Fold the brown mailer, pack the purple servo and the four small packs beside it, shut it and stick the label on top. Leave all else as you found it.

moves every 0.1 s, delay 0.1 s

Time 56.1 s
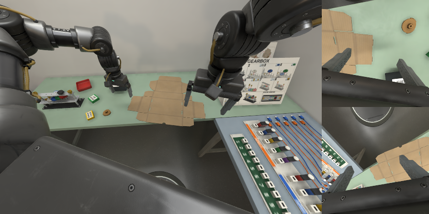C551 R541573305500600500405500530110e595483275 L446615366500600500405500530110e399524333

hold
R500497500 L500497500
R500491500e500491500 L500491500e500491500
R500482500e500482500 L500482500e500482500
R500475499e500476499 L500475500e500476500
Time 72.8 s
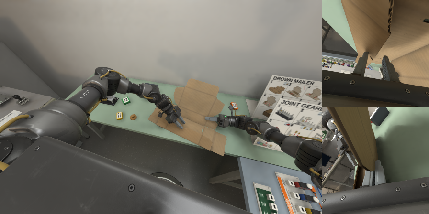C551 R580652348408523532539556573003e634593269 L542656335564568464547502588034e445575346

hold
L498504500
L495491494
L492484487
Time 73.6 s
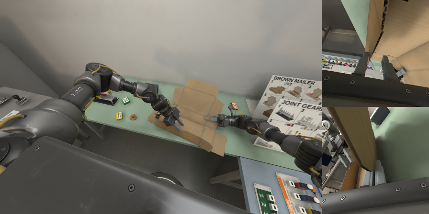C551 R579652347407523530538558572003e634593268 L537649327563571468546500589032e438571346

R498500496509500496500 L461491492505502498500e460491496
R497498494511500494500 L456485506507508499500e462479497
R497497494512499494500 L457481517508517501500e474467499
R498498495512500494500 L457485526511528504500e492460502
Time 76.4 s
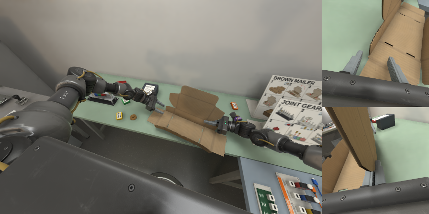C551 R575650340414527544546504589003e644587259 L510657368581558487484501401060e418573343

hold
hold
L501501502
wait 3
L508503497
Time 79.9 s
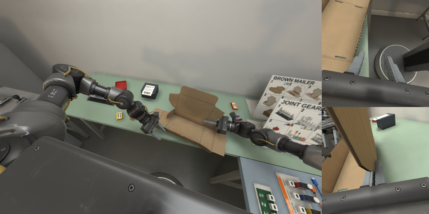C551 R575650340414527543546503589003e644587259 L510650315563571467454500411050e410569341

L547497510
L535501519
L521507522
L511511522
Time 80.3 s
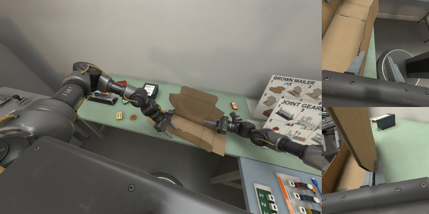C551 R575650340414527543546503589003e643587259 L525649319562571467454500411049e426569346

L509514519
L509524516
L509532514
L505527509
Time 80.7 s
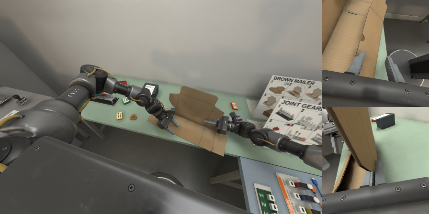C551 R576650340415528544547503588003e644587259 L530655326564570467453501411048e432572346

hold
L502522505
L502521504
L502522504498499505500
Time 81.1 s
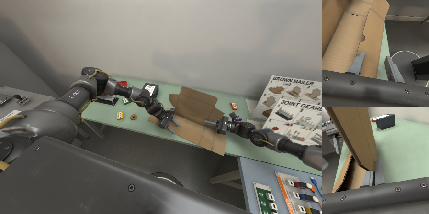C551 R576650341415528545547501588003e644588260 L530656328566568468453504412047e432575346

L502521504
hold
hold
hold
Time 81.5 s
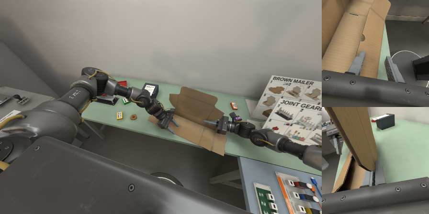C551 R576650341415528545547501588003e644587260 L530656328566568468453504412048e432575346

hold
hold
hold
hold
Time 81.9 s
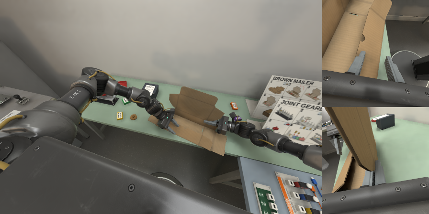C551 R576650341415528545547501588003e644587260 L530656328565569468453504412048e432575346

hold
hold
hold
hold
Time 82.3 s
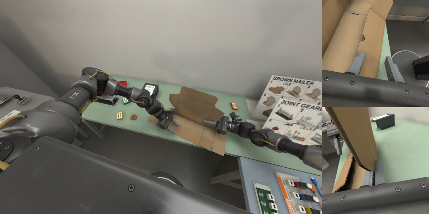C551 R576650341415528545547501588003e644587260 L530657328565569468453504412048e432575346

hold
hold
hold
hold
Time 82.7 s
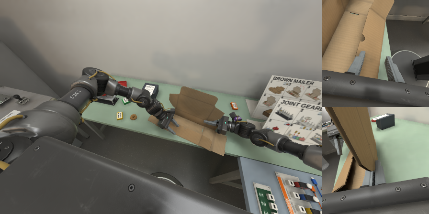C551 R576650341415528545547502588003e644587260 L530657328565569468453504412048e432575346

hold
hold
hold
hold
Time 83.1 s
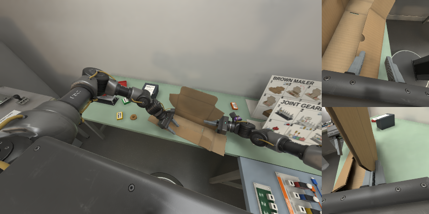C551 R576650341415528544547502588003e644587260 L530657328565569468453503412048e432575346

hold
hold
hold
hold
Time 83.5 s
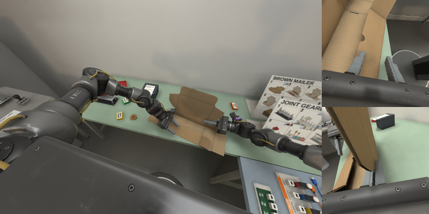C551 R576650341415528544547502588003e644587260 L530657328565569468453503412048e433575346

hold
hold
hold
L498500497
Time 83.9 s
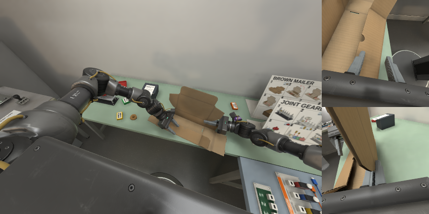C551 R576650341415528544547502588003e644587260 L530658328565569469454503411049e433575346

L494486492
L487479487
L480480484
L474486482e476486498
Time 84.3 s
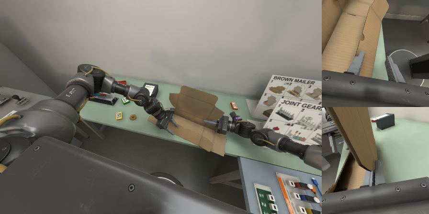C551 R575649340414527544546503589003e644587259 L528652324563571468454501411050e429572345

L470492483e472491495
L466498485e468496492
L462504488e465500489
L464509497
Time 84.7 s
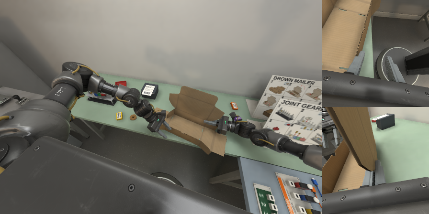C551 R575650340414527544546503589003e644587259 L514649317563571468454501411050e418568344

L469513506
L472515511499500499500
L473515512
L472514512
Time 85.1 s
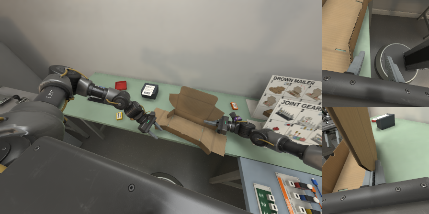C551 R575650340414527544546503589003e644587259 L501654319564570467454500411050e406569339

L476513513
L493509521
L513504530
L527501531
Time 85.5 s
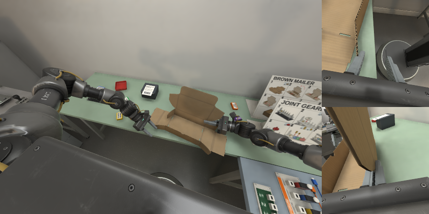C551 R576650340414527544546502589003e644587259 L495658325564570467454500411050e401570336

L531501524
L535501513e533503513
L535501503e530504510
L534501494e528505508
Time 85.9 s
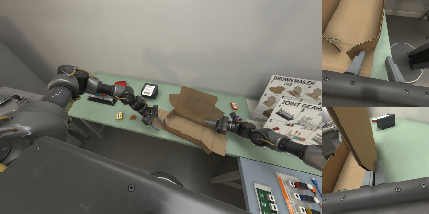C551 R575650340414527544546503589003e644587259 L507657333563570467454500411050e413570341

L532501488500500499461
L524501488
L516500489
L511500492
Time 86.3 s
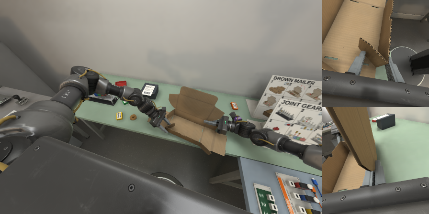C551 R575650340414527543546503589003e644587259 L518658330564569467454500411047e422573344

L509500492
L506500495
hold
hold
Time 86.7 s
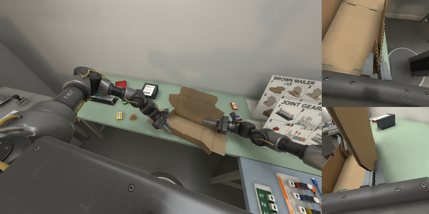C551 R575650340414527543546502589003e644587259 L521657326564569467454501411011e424574344

L501501501499500500521
L501501503
L499501505
L494501510
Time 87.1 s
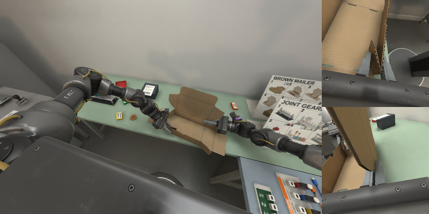C551 R575650340414527543546503589003e644587259 L522658327564569467454500411029e425574344

L486501515
L468499523
L452497527499498500468
L448495525496492499500
